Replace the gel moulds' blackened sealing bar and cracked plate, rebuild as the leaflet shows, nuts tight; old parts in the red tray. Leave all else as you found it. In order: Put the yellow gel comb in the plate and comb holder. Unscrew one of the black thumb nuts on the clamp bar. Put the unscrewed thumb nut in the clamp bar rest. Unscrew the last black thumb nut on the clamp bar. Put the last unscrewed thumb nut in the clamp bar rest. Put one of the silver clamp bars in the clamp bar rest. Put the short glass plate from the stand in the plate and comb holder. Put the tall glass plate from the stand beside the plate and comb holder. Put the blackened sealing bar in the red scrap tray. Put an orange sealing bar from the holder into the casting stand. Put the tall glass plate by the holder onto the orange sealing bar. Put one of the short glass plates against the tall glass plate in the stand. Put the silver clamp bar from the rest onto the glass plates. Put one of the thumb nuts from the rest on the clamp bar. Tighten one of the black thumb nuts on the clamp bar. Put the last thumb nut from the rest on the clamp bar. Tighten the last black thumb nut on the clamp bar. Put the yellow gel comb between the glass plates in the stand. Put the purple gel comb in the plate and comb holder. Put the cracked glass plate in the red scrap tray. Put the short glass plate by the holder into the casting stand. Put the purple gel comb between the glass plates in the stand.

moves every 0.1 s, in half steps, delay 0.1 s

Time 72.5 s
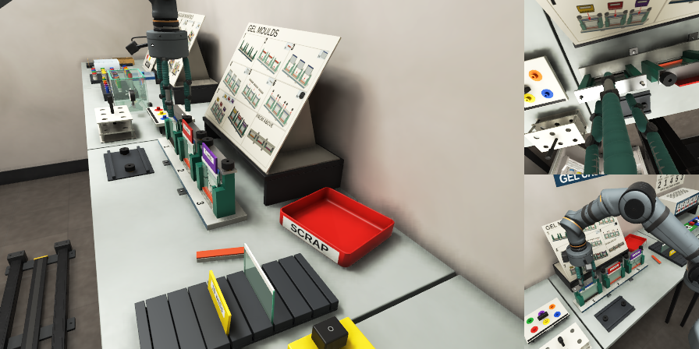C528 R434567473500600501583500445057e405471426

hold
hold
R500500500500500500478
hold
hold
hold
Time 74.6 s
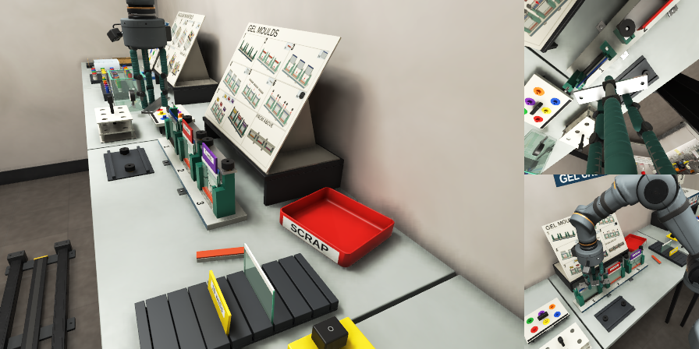C528 R420562461500600501527501404042e394457417

R441570451499600502500
R445576456499590502500
R457578465498572499500
R470572475498548499500
R485560489500524500500
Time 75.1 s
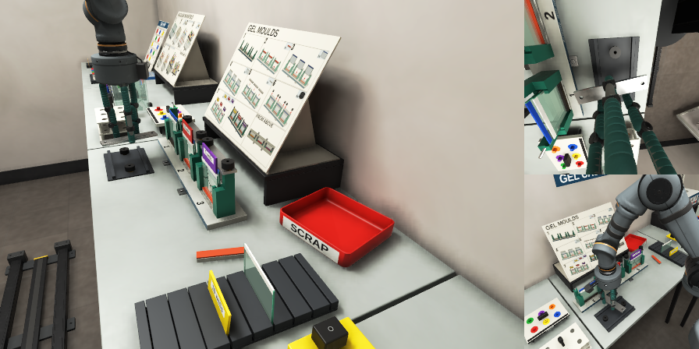C528 R406584450500600500448500415042e392459423

R495544496
R498530499500502500500
R500518500
hold
hold
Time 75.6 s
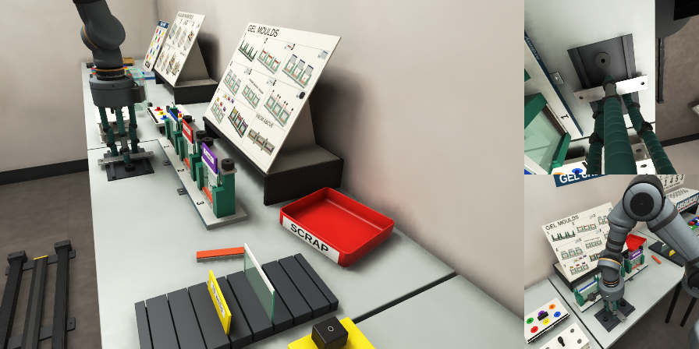C528 R405592449500600500444500417042e394464428

R500500500500500500510
hold
hold
hold
R500498500
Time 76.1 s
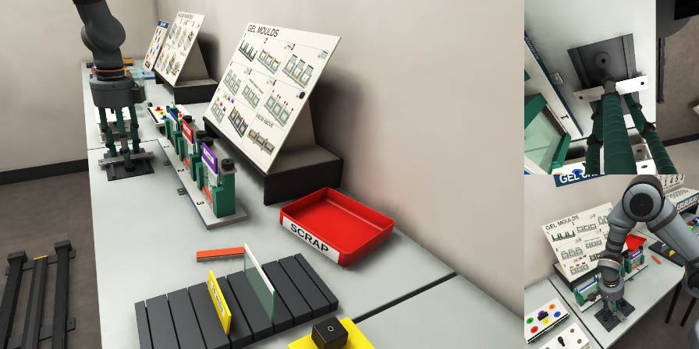C528 R405592449500600500444500417052e394464428

R500488500
R500472500
R504450501500494500500
R509434505501484498500
R518430515501468496500
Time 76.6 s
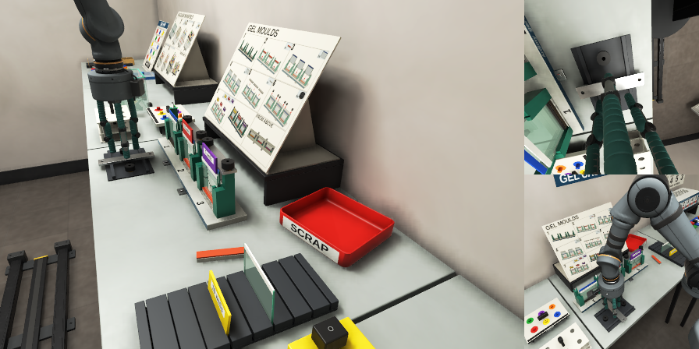C528 R406582450501600501449501414052e391458421

R530434525502454494540
R540444530501440492540
R546452534501430492540
R547462537499426489540
R549468537499428489540
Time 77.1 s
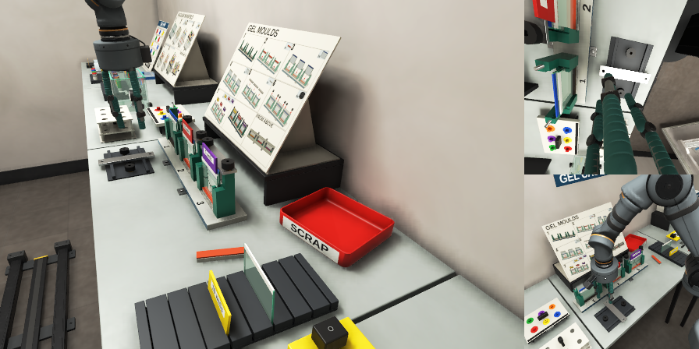C528 R415568457506600504496504400053e390454415

R548472539497428489540
R552476539496428486540
R554478541496428486540
R555482544496430486540
R554494541494438487539
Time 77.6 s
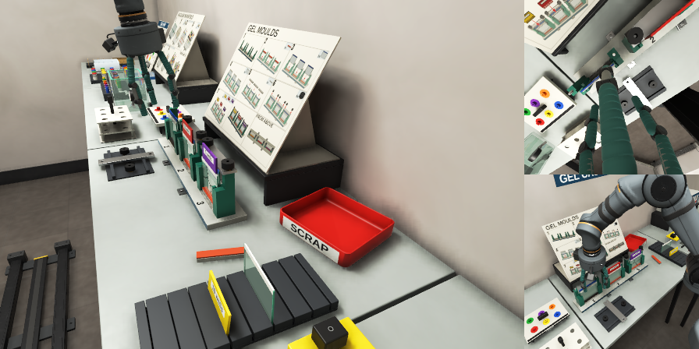C528 R430560469515599508565497424096e395458418

R549508537496448488500
R535528527498466493500
R519544513499484496500
R509552505
R505552504
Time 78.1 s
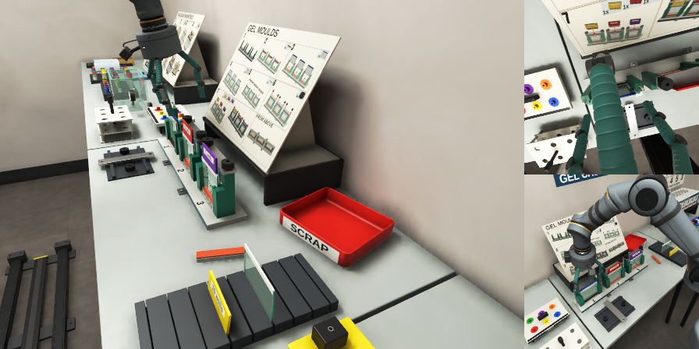C528 R438567474518598510582490444126e400465424

R503540503
R504526501
R502512501
hold
hold
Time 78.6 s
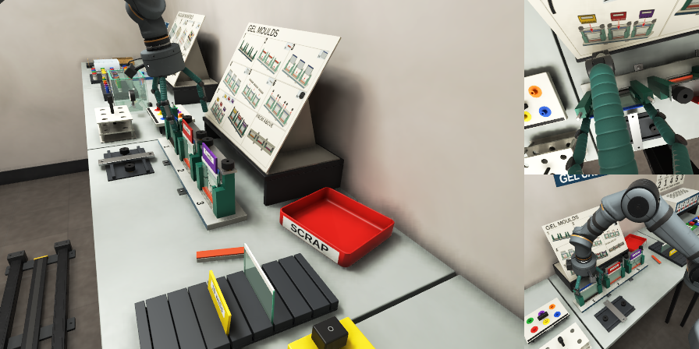C528 R439575475519598510582490444126e402468426

R500500500500500500486
hold
hold
hold
R500500500500500500492
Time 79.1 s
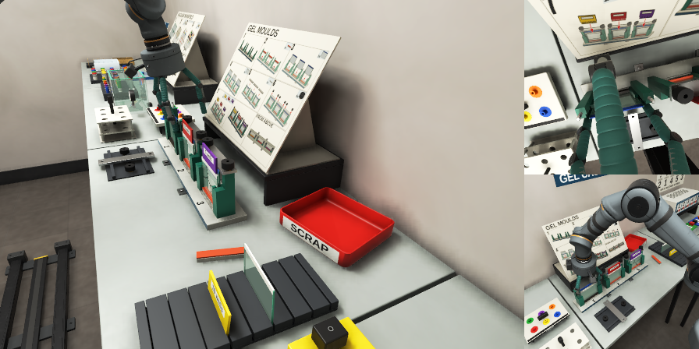C528 R438575475519598510582490444116e402468426

hold
R500498500
R500486500500500500504
R500472500
R500458500
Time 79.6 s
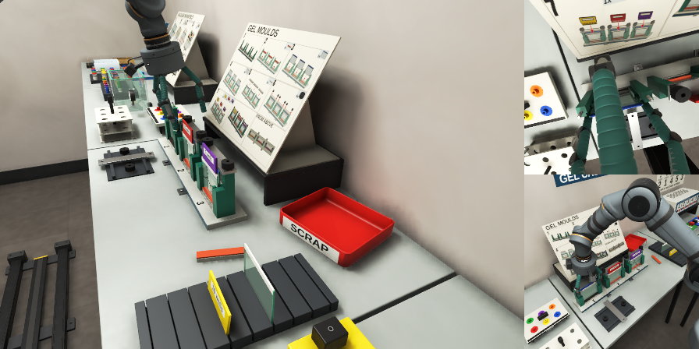C528 R438572475519598510582490444116e401467425

R500450500
R500444500
R501444498
R503440484
R508436463
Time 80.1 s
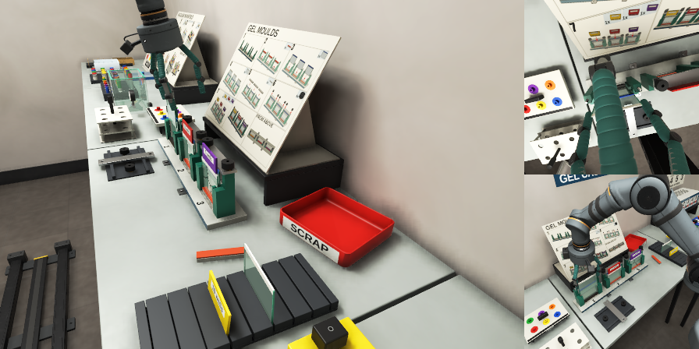C528 R439557474519598510582490444116e398461420

R518446432
R525466407
R527484395
R528498391
R530508392497502501500
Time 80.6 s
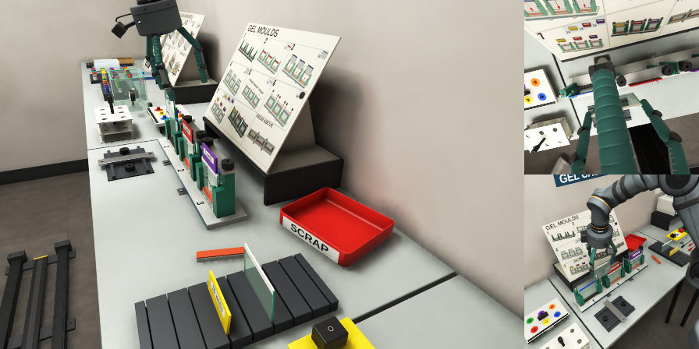C528 R446549447519598511582490444116e398451400

R532512392
R532514392
R532514392500502500500
R534514393
R535514394
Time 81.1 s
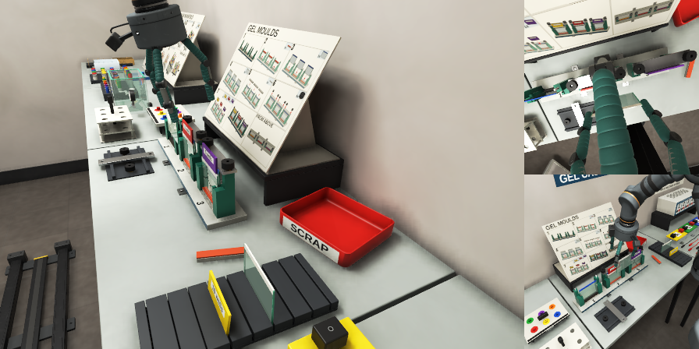C528 R454552421519598511581490443116e401448382

R537514394
R539514395
R541514396498502499500
R540514398
R542514398
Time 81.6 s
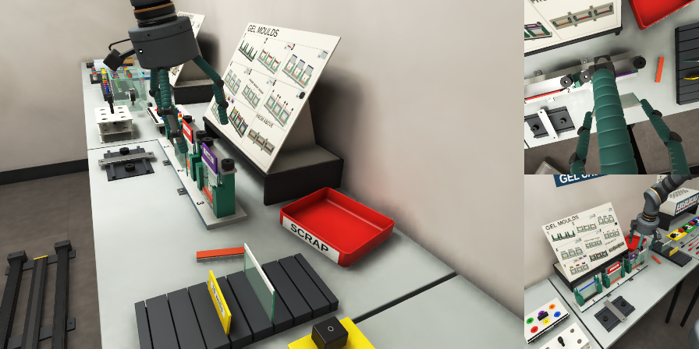C528 R465556392519598510581489442116e407449367

R546514399500502500500
R549514398
R549514398
R548514400
R550514401
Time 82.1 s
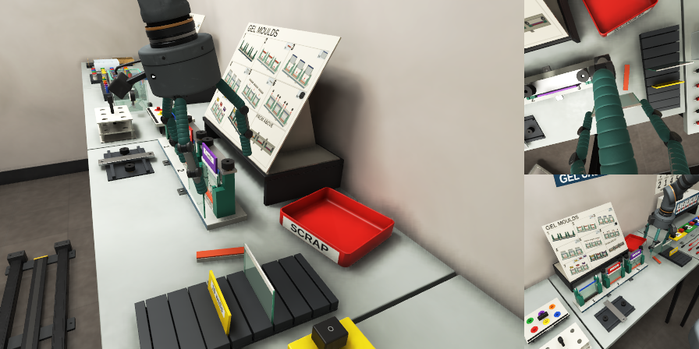C528 R478560365519598510581490442116e417453351

R552514401498502499500
R554516402
R551522405499502497500
R549530411
R538540430
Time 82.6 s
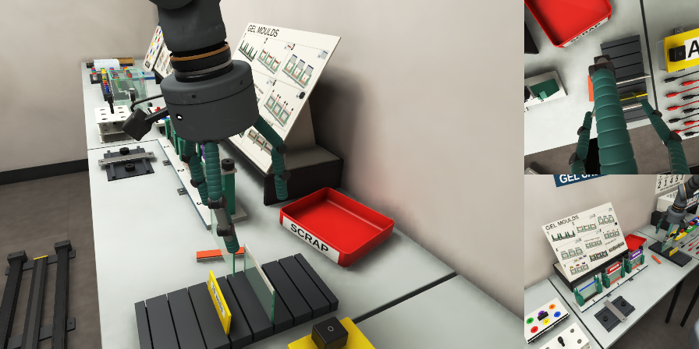C528 R492566339519598509580489441116e428462337

R525548456
R513540481
R504526495
R499512502
R499504502
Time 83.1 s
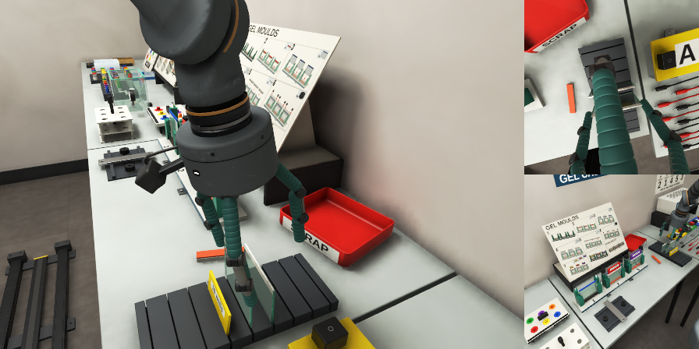C528 R495575333520598508580488441116e433468333

hold
hold
R500502500
R500506500503500499500
R500508500
R500508500
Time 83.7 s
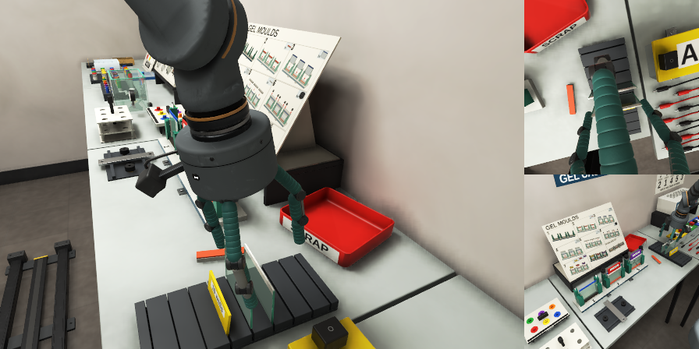C528 R495576333521597510580489441116e434468332

R499506502
R499506502
hold
hold
hold
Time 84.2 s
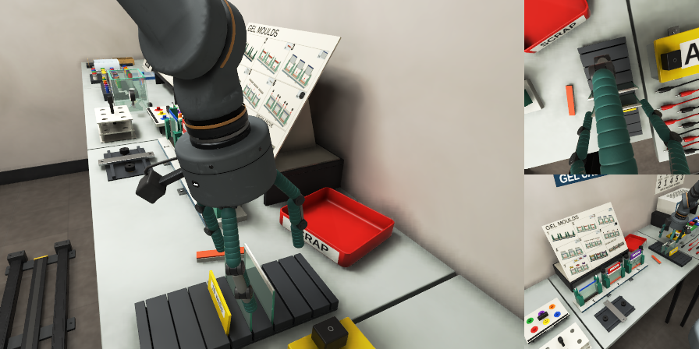C528 R495577333521597510580489441116e434469332

R500506500
R500512500
R500512500
R500510500
hold
R500502500500500500510
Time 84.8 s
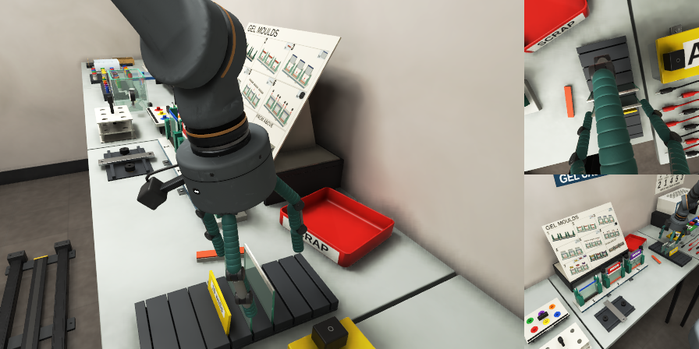C528 R495580333521597510580489441116e435470332

R500500500500500500508
hold
hold
hold
hold
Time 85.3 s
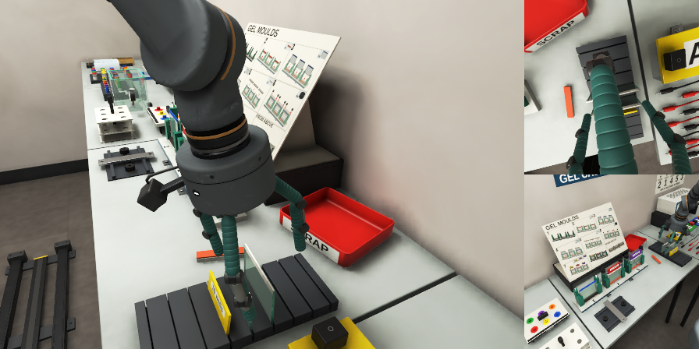C528 R495580333521597509580489441124e435470332

hold
R500486500
R500468500
R499442502
R496422507
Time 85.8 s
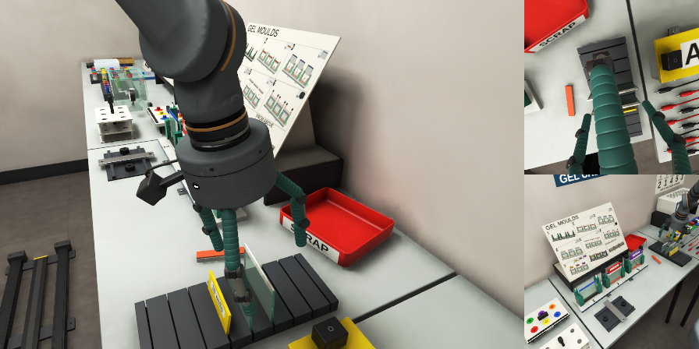C528 R495573333521597510580489441124e432467333

R491408522499500502500
R483404539499500504460
R474412559499500504460
R466426575499500504460
R460444588498500506460
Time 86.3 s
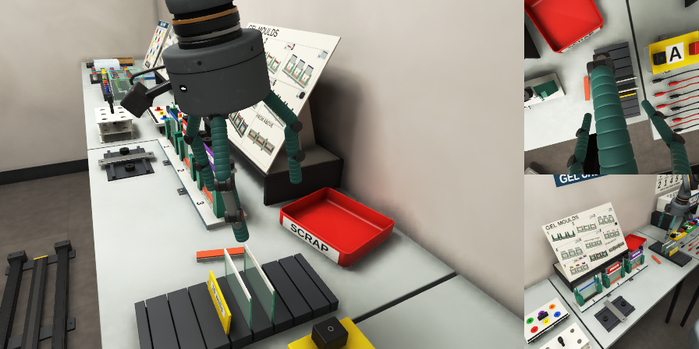C528 R490549345520598509580489441111e421455341

R458456595498498506460
R456468601498498506460
R453478602498500506460
R453486602498500506460
R455490603498498506460
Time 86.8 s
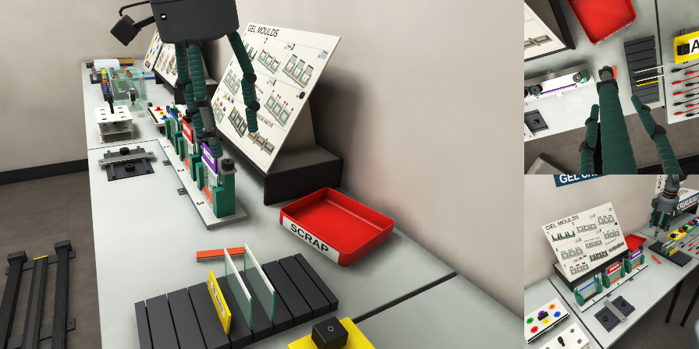C528 R477541372516599507581491441067e411450356

R454494605498498506460
R454500605498498506468
R453504604
R453506602499498504500
R453506602498498506500
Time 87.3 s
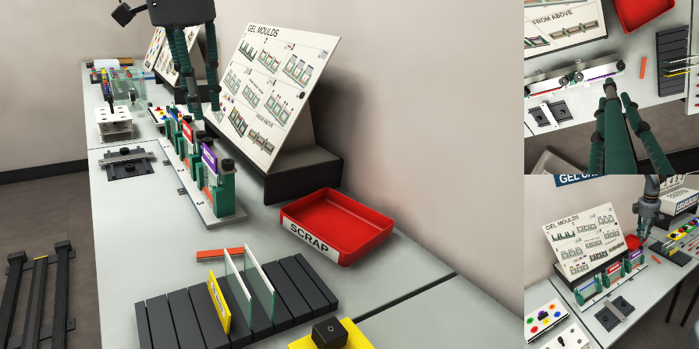C528 R466541397512599506582493443026e407449371

R455508603498500506500
R455510603499500504500
R455508603499498504500
R455508603499498504500
R455508603498500506500
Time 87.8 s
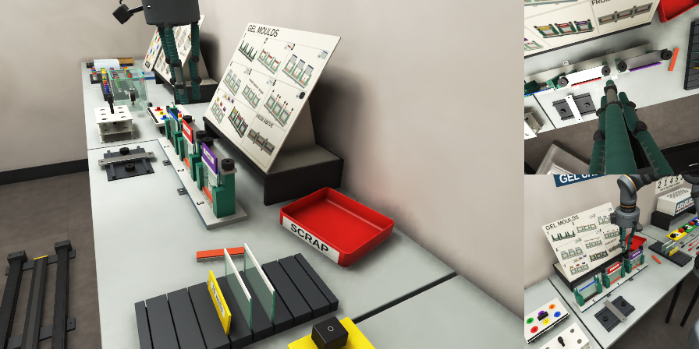C528 R452543428507600503582496444026e405451389

R453510602500500506500
R453514602501498504500
R456518601499498504500
R456524601
R457538597501500504500
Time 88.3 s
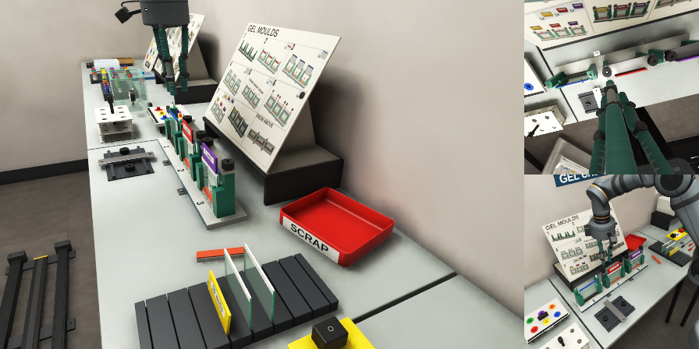C528 R441547453502600501583499444026e404458409

R460550588501498504500
R471564568
R482574549502500501500
R492570525
R500560506
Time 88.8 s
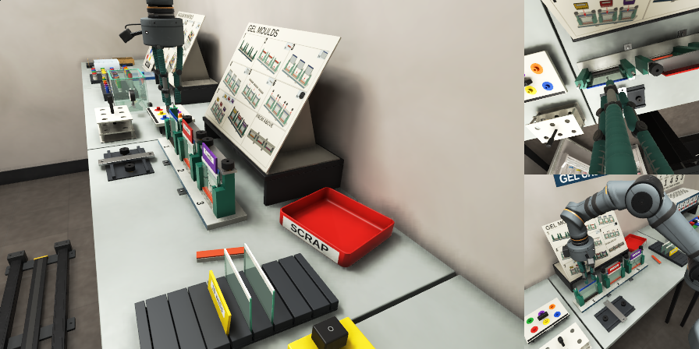C528 R432563472500600500583500445026e404469425

R503544499
R501528498
R500514500
hold
hold
